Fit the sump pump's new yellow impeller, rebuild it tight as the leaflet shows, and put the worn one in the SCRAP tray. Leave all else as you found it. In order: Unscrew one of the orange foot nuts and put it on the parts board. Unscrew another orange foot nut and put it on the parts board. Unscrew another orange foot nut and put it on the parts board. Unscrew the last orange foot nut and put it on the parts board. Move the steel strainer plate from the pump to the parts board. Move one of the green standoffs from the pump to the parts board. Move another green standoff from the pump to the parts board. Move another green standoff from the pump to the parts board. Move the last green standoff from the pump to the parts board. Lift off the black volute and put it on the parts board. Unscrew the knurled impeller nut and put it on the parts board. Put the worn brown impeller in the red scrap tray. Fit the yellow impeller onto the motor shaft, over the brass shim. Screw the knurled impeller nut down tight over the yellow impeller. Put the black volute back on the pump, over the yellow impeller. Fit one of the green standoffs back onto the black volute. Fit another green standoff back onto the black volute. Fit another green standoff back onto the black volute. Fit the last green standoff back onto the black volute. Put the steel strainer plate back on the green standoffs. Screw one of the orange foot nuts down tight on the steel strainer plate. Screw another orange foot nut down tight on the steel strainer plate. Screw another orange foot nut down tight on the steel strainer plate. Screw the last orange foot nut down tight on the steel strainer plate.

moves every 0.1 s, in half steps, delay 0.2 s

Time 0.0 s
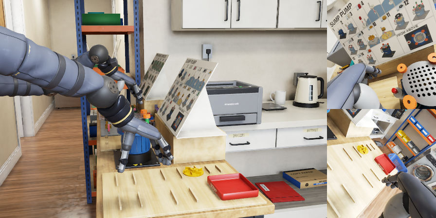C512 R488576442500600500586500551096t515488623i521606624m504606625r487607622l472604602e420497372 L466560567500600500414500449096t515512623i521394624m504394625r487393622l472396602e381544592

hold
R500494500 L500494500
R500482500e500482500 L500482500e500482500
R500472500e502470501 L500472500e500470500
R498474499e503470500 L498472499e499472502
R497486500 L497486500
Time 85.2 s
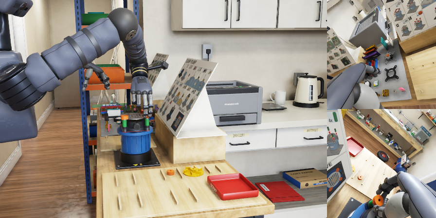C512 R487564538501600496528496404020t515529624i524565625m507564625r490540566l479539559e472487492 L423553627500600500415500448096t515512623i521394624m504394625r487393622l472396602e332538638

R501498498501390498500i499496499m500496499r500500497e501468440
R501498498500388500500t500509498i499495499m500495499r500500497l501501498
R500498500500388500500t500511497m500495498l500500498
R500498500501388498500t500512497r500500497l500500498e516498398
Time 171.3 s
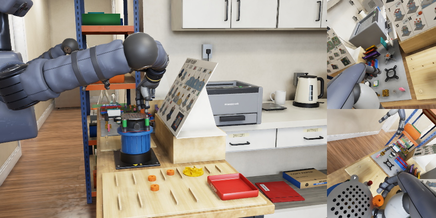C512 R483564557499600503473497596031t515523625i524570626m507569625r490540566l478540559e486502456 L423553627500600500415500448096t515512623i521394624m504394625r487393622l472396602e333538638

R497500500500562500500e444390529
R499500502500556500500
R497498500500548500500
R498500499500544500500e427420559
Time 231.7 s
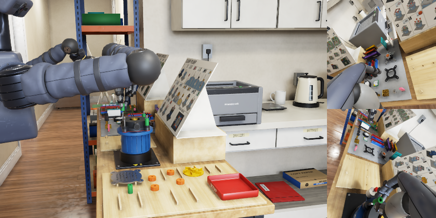C512 R463557552500600500526500596006t515535624i524556626m507557625r490541557l478541551e489516455 L423553627500600500415500448096t515512623i521394624m504394625r487393622l472396602e333538638

R519486398500490500500e480510381
R520490378502488501500
R522496369500488500500
R522500369500486500500
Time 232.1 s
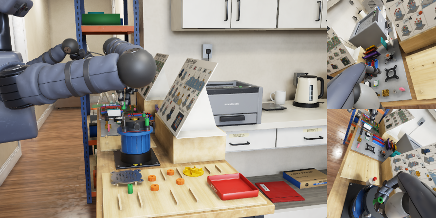C512 R467554529500600501519499598006t515535624i524556626m507557625r490542556l478542551e484518432 L423553627500600500415500448096t515512623i521394624m504394625r487393622l472396602e332538638

R523502370499484502500
R523504370499484502500
R522510369499484502500
R522520369499484502500
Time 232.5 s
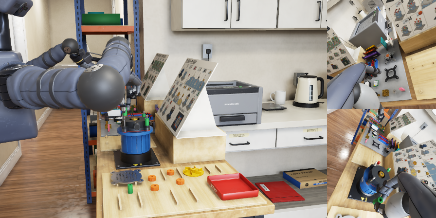C512 R471554504500600501509499600006t515535624i524556626m507557625r490542556l478542551e465525402 L423553627500600500415500448096t515512623i521394624m504394625r487393622l472396602e332538638

R524532373497484500500e387524426
R523548380497486500500e395524445 Le506506500
R522564388499486502500e407520461
R517584402500484500500
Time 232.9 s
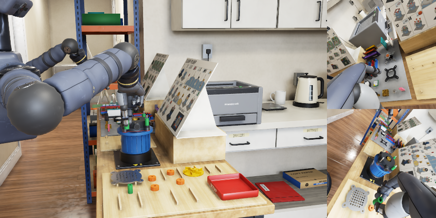C512 R475561476500600501498499600006t515535624i524556626m507557625r490542556l478542551e440531385 L423553627500600500415500448096t515512623i521394624m504394625r487393622l472396602e333539638

R515602418499486502500
R511612441499488502500
R507616461498488499500
R504596480498490499500e509500502
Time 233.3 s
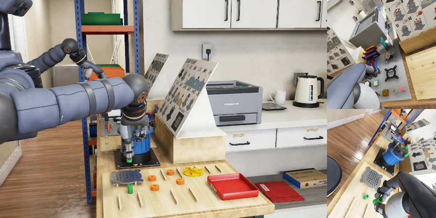C512 R478586457499600502487498599006t515535624i524556626m507557625r490542556l478542551e427531381 L423553627500600500415500448096t515512623i521394624m504394625r487393622l472396602e333538638

R502570491498494499500e513504503 Le497494500
R501548496498496499500
R500534500
R500530500
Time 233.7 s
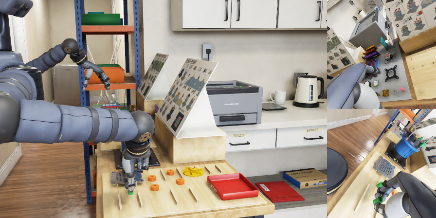C512 R479599455499600501482499598006t515535624i524556626m507557625r490542556l478542551e429531382 L423553627500600500415500448096t515512623i521394624m504394625r487393622l472396602e332538638

R500526500
R500516500
hold
hold
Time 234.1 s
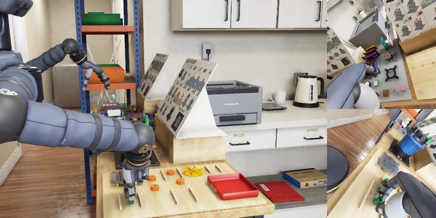C512 R479605455499600501482499598006t515535624i524556626m507556625r490542556l478542551e431531382 L423553627500600500415500448096t515512623i521394624m504394625r487393622l472396602e332538638

hold
Rt500501500i500502500m500502500l501500500
Rt499500500m501502500
Rt500501500i499502500m501502500
Rt500501500i499502500m501502500
Ri500502500m501502500
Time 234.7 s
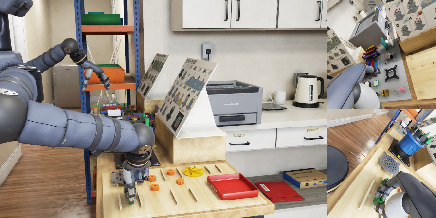C512 R479605455500600501482499598009t515534624i524558626m507558625r490542556l478542551e431531382 L423553627500600500415500448096t515512623i521394624m504394625r487393622l472396602e332538638

Ri500502500m500502500
Ri501502500m500502500
Ri501502500m499502500
Ri501502500m500502500
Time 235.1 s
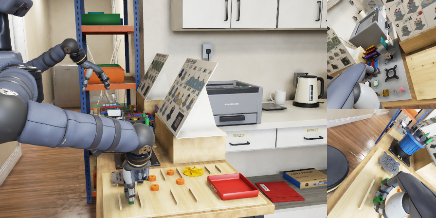C512 R479605455499600501482499598011t515535625i524561626m508562625r490542556l479542551e431531382 L423553627500600500415500448096t515512623i521394624m504394625r487393622l472396602e332538638

Ri500502500m499502500
Ri499502500m499502500
Ri499502500m499502500
Ri499502500m499502500
R500496500t500493500i500501500m500501500r500499507l500498506
R500480500t500490500i500503500m500503500
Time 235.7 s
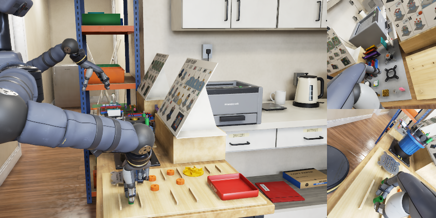C512 R479605455499600501482499598014t515535624i524565626m506565625r490542556l479542551e431531382 L423553627500600500415500448096t515512623i521394624m504394625r487393622l472396602e332538638

R500464500t500492500r500499505
R499462502501498498500r500500502l500500502
R499460502r500500502l500500502
R499436507500494500500r500500502
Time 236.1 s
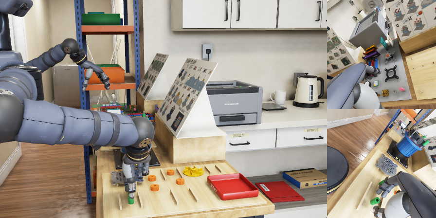C512 R479599455500600501482499598026t515526624i524567626m506568625r490540563l478540557e429531382 L423553627500600500415500448096t515512623i521394624m504394625r487393622l472396602e332538638

R501410517499492502500r500500502e510506503
R502394535499490502500e528510508
R502390557500488500500l501499501
R502402578500486500500
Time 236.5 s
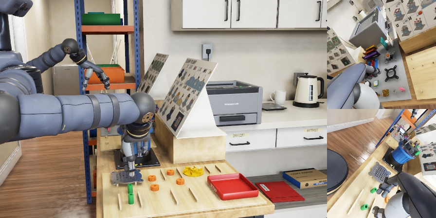C512 R479577461500600501475499597027t515526624i524568626m506568625r490541565l478540559e431532382 L423553627500600500415500448096t515512623i521394624m504394625r487393622l472396602e332538638

R502418596499486502500
R503436610499486502500
R503454620502484501500
R503468626502484501500
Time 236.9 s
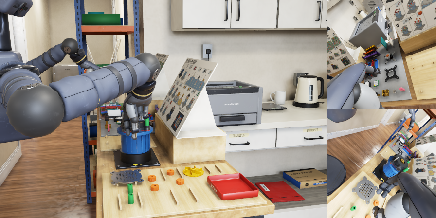C512 R480561483500600500464500593027t515526624i524568626m506568625r490540566l479539560e452529392 L423553627500600500415500448096t515512623i521394624m504394625r487393622l472396602e332538638

R504480629500486500500
R504490629501486498500e587476605
R504496629501486498500e574474610
R504500629501486498500e564476617
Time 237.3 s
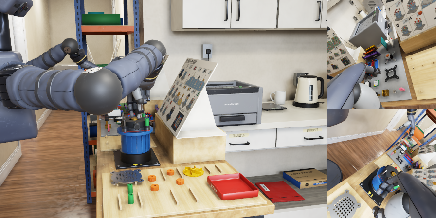C512 R481557507499600500455500589027t515526624i524568626m506568625r490540566l479539560e474523413 L423553627500600500415500448096t515512623i521394624m504394625r487393622l472396602e332538638

R504502629501486498500
R505504630501486498500
R505506627501488498500
R504512613501490498500
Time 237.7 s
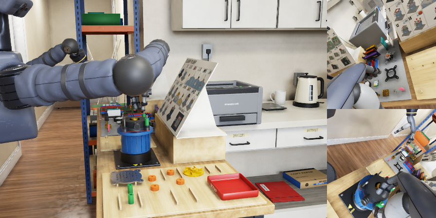C512 R482557536500600499445500584027t515526624i524568626m506568625r490540566l479539560e487519441 L423553627500600500415500448096t515512623i521394624m504394625r487393622l472396602e333538638

R504516595501492498500e508502596
R505518559e502500559
R503522524503498500500
R505532504
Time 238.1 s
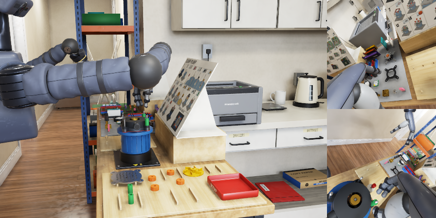C512 R482560557500600499440500580027t515526624i524568626m506568625r490540566l479539560e490519462 L423553627500600500415500448096t515512623i521394624m504394625r487393622l472396602e332538638

R503542500
R501540498
R501532498
R501516498
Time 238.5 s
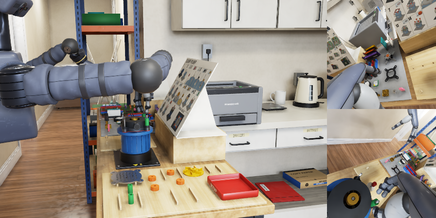C512 R483567558499600500440500580027t515526624i524568626m506568625r490540566l479539560e490524462 L423553627500600500415500448096t515512623i521394624m504394625r487393622l472396602e332538638

R498506499
hold
hold
Rt500505500i500495500m500496500
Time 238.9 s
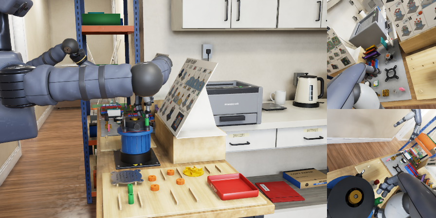C512 R483570557500600500440500580027t515526624i524568626m506568625r490540566l479539560e490525462 L423553627500600500415500448096t515512623i521394624m504394625r487393622l472396602e332538638

Ri500494500m500495500
Rt500505500i500494500m500495500
Rt500504500i500494500m500495500
Rt500504500i500494500m500495500
Rt500505500i500494500m500495500
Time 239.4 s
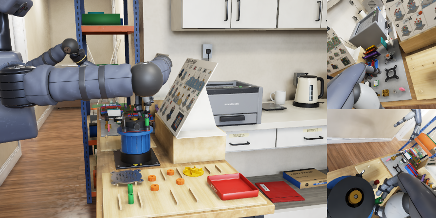C512 R483570558500600500440500580016t515531625i524561626m506563625r490540566l479539560e490525462 L423553627500600500415500448096t515512623i521394624m504394625r487393622l472396602e332538638

Rt500505500i500493500m500495500
Rt500500499i500498500m500494500
Rt500504498i499496498m500499499
Rt501510497i499495498m500498498r500500499l500500499
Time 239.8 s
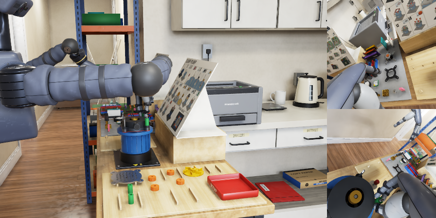C512 R483569558500600500440500580007t515534625i524556627m506557626r490540566l479539560e490525462 L423553627500600500415500448096t515512623i521394624m504394625r487393622l472396602e332538638

Rt501511497r500500497l501500497
hold
Rm499496498r500500497l501500497
Ri498495498r500500497
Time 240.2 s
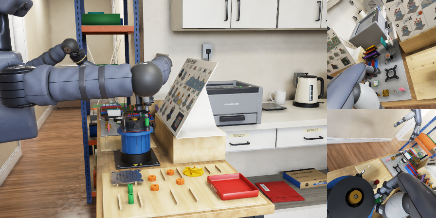C512 R483570557500600500440500580006t515535624i524555626m507557625r490540563l479539557e490525462 L423553627500600500415500448096t515512623i521394624m504394625r487393622l472396602e332538638

Rt502509498l500500498
Rm500497499r500500497l500500498
R500494500l500501498
R502472501r500501498l500501498
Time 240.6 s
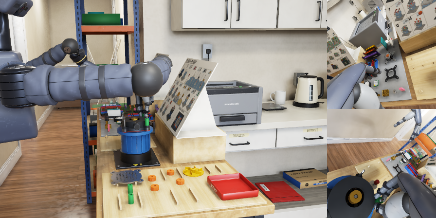C512 R483570557500600500440500580006t515535624i524555626m506557625r490540561l479539555e490525462 L423553627500600500415500448096t515512623i521394624m504394625r487393622l472396602e332538638

R500450500r500501498e497468503
R500448500t502510497l500501498e497468503
R498454499498500499500i499494497m500496498r500501498
R500464487498502499500l500501499
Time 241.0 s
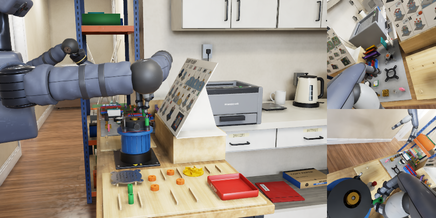C512 R483562557500600500440500580006t515535625i524555626m506557625r490541558l479540553e490520462 L423553627500600500415500448096t515512623i521394624m504394625r487393622l472396602e333538638

R503474471500504500500r500501499
R506480434500506500500
R504486399500510500500t501510497r499501499l500501500
R505492376500514500500t501511497i498493498e480502375
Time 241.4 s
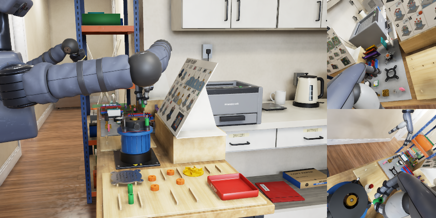C512 R483555553500600500442500581006t515535624i524555625m506557625r490542556l478541551e489518455 L423553627500600500415500448096t515512623i521394624m504394625r487393622l472396602e332538638

R506498369499514502500e468506371
R506504369499516502500t502511497r500501500e457514372
R508510370499516502500e446520375
R508520370499516502500e433524378
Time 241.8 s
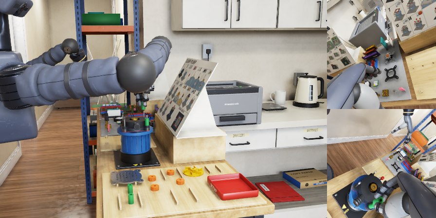C512 R484554526500600500450500587005t515535625i524555626m506557625r489543556l478542551e482520427 L423553627500600500415500448096t515512623i521394624m504394625r487393622l472396602e333538638

R506532372499518502500
R506548379499518502500
R505564389500516500500
R505584405500516500500
